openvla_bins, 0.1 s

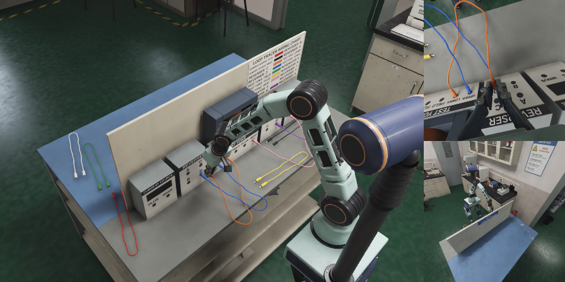R -9 128 1488, -20 54 82, -74 47 -49, 11. Base. Camera 2096, 0 -71 -70

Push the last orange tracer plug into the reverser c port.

127 127 130 128 128 128 0 128 128 128
